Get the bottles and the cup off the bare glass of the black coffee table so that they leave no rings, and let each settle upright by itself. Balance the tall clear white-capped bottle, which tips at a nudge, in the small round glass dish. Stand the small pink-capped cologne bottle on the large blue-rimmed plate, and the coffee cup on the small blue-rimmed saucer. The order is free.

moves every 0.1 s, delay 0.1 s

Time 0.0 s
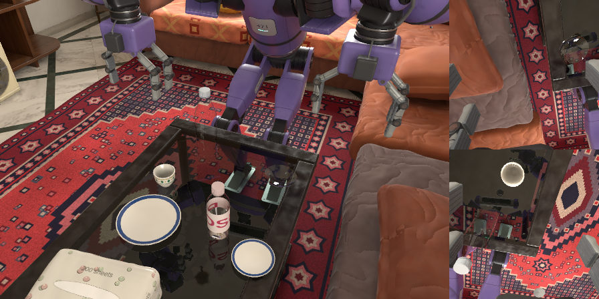C539 R449601439500600500408500540128e403552508 L564595395500600500408500540128e632547444

hold
L495505501498500501500
L486514503494501503493
L477523504489502504500
L469530506486502506488
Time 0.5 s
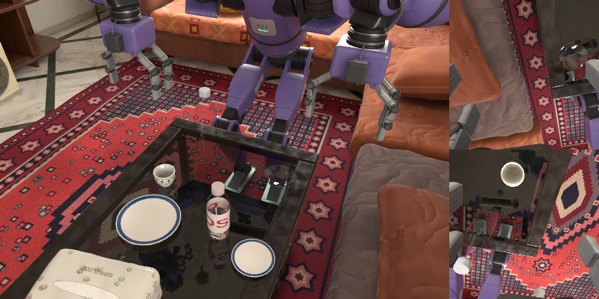C539 R449601439500600500408500540128e403552508 L560599396497600494409500541128e632547444

L464535507485503508500
L462537508484503509496
L462538508483503509500
L462537509483503509495
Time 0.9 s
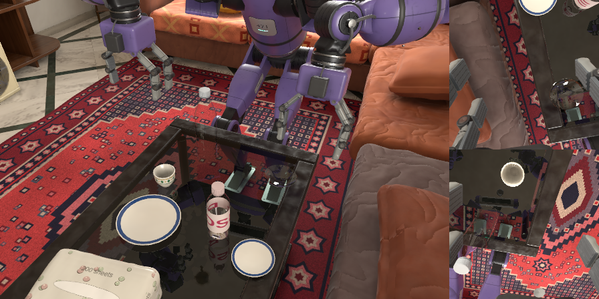C539 R449601439500600500408500540128e403552508 L545615399486595471410501544112e633550444

L462537509484503509500
L461537508484503509495e484525482
L461537508484503510500
L461536509484503510495
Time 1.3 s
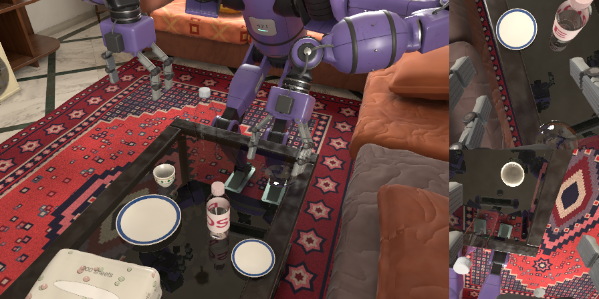C539 R449601439500600500408500540128e403552508 L528631402473582450412501548103e627559438

L463536509484503510500
L464535508484503510500
L469530507487503508500
L477522506490502506500e482536497
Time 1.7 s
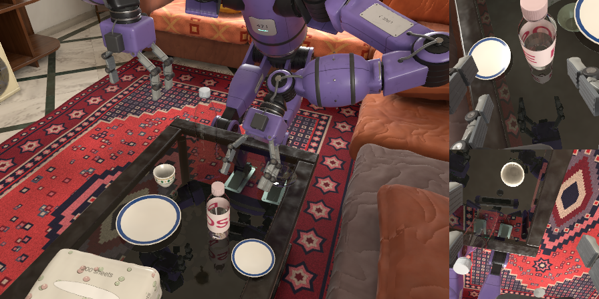C539 R449601439500600500408500540128e403552508 L512646406460564435415500552098e617580431

L486513503494501504500
L494506502498500502497
hold
hold
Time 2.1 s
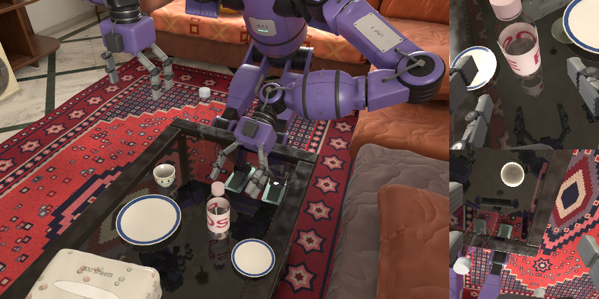C539 R449601439500600500408500540128e402553508 L507651407456557431415500553098e612590430

hold
hold
hold
L496504493
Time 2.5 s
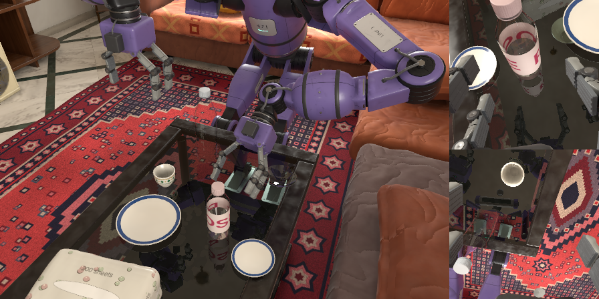C539 R449601439500600500408500540128e402553508 L507651407457558431415500553095e612590430

L491508485500500500497
L488511480
L486512478
L486512477e486505496
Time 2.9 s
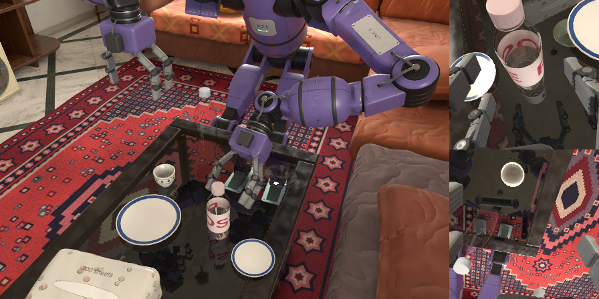C539 R449601439500600500408500540128e403553508 L503655400457558431415500553092e609592430

L486512478500500500496e486504496
L489510482e489504497
L492507488e492504498
L496503494e496502499
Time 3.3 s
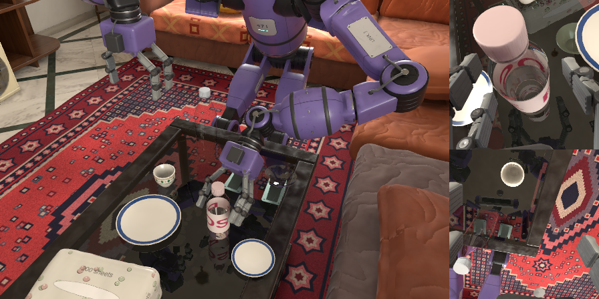C539 R449601439500600500408500540128e403552508 L497660391457558431415500553088e603595428

L498501498e499500499
L500500500
hold
hold
hold
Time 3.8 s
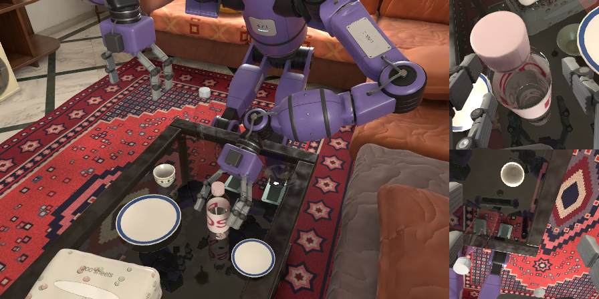C539 R449601439500600500408500540128e403552508 L497660390457558431415500553088e602595428

L500500500500500500461
hold
hold
hold
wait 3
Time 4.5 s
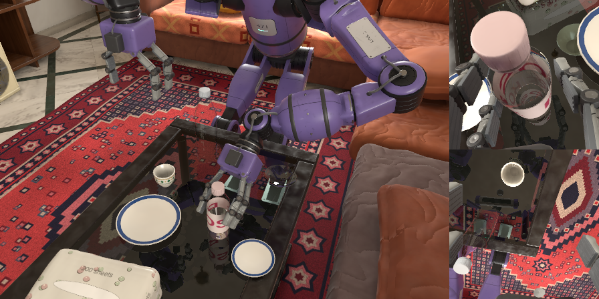C539 R449601439500600500408500540128e403552508 L497660390457558431415500553062e602595428

hold
L500495500
L499484500500500500494
L494474500500502500500
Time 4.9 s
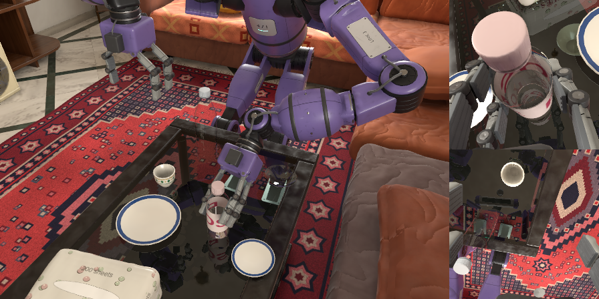C539 R449601439500600500408500540128e403552508 L497659390457558431415500553054e602595428

L485471502500505500500
L473476505499509500500e488487492
L460487507500513500500e480492491
L453494508500515500500e475498492
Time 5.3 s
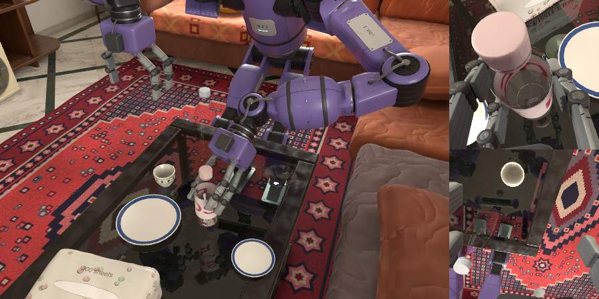C539 R449601439500600500408500540128e402553508 L488648392450557435421500561054e600589425

L450497510500516501500e472499493
L450499511500517501500e471498493
L450498510500517500500
L454501509500516500500
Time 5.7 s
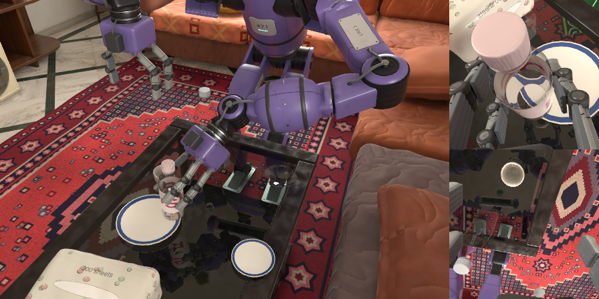C539 R449601439500600500408500540128e403552508 L466647396435557450438500579054e588588422

L460505508500514500500
L472512506500510500500
L486517503500505500500e487507501
L496515501e495507502
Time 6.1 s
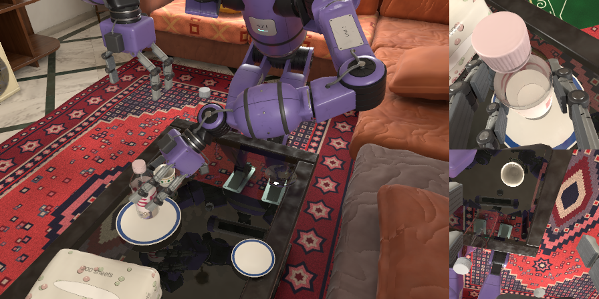C539 R449601439500600500408500540128e403552508 L450651399428558462454500589054e576589421

hold
hold
hold
hold
L500506500
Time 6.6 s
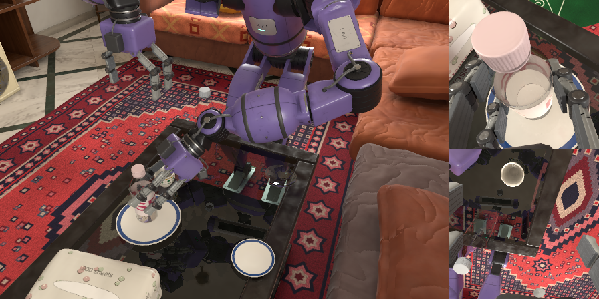C539 R449601439500600500408500540128e403552508 L450654399427557462454500589054e574591421

L500511500
L500512501
L500509500
hold
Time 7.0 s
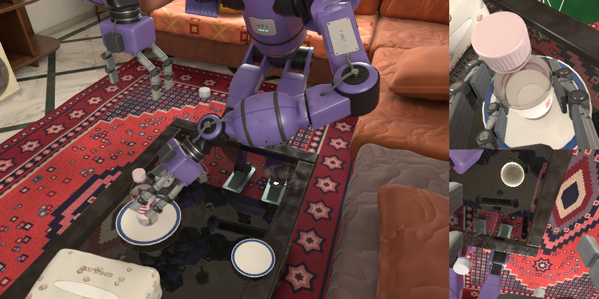C539 R449601439500600500408500540128e403552508 L450658399427558462454500589054e574594422

hold
hold
L500501500500500500534
hold
hold
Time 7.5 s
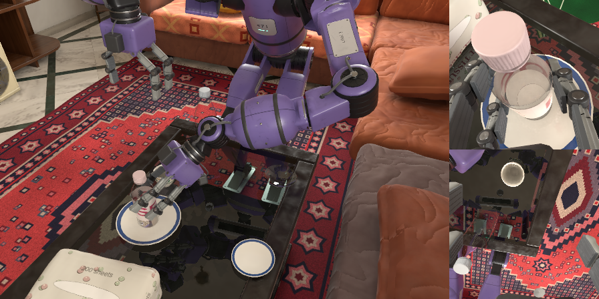C539 R449601439500600500408500540128e403552508 L450659399427557462454500589054e574595422

hold
L500500500
hold
hold
